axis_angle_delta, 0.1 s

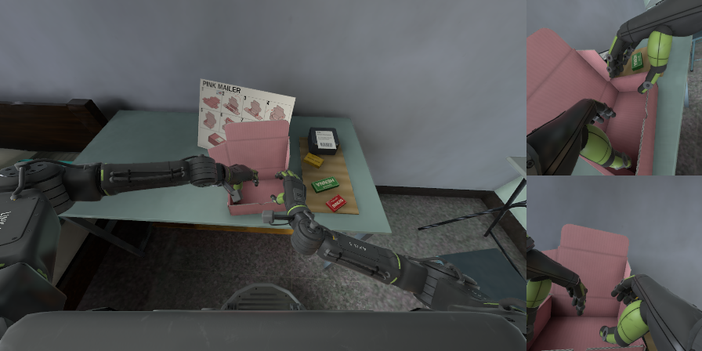R 446 -44 912, 56 39 -73, 83 -28 49, 55, tips 15 12 125, 21 83 126, 4 82 125, -13 82 122, -28 85 109. L 455 61 873, 0 -3 -100, -73 68 -3, 77, tips 15 -5 126, 21 -94 126, 4 -100 126, -12 -96 121, -27 -97 106. Base. Head 0 53. Camera 97 -1 1433, 61 0 -80, 0 -100 0

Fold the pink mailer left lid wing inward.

right position: -0.5 0.5 -0.3; rotation: -0.68 0.46 0.57 8.8; gripper: 5.9; thumb: 0.0 -0.2 0.0; index: 0.0 0.2 0.0; middle: 0.0 0.2 0.0; ring: 0.0 0.3 0.0; little: 0.0 0.1 0.0
left position: 0.1 4.4 1.8; rotation: -0.64 -0.06 0.77 7.8; gripper: 8.2; thumb: 0.0 0.7 -0.2; index: 0.0 0.0 -0.1; middle: 0.0 0.3 -0.1; ring: 0.0 0.3 0.0; little: 0.0 0.4 0.2
base: 0.0 0.0 0.0
